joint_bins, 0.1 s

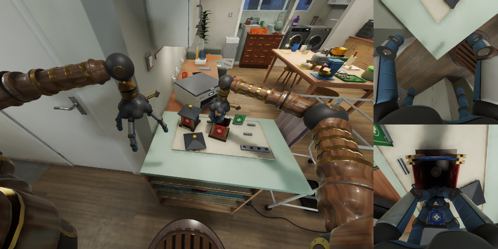R joints 36 87 -92 86 87 -86 -63, 774 -173 131, 2 2 -100, -39 92 1, 4, tips 0 -10 179, 11 0 179, -1 13 178, -13 2 179. L joints 60 98 -76 129 105 -95 160, 515 232 297, 0 0 -100, 0 -100 0, 195, tips 0 110 179, 110 0 179, 0 -110 179, -110 0 179. Torso joints 261. Base. Camera 119 4 729, 71 3 -71, 5 -100 0

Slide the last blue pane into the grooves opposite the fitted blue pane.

128 128 128 128 128 128 128 6 128 128 128 128 128 128 128 128 128 128 128 128 128 128 128 128 128 128 128 255 128 128 128 128 128 128 128 128 128 128 128 128 128 128 128 128
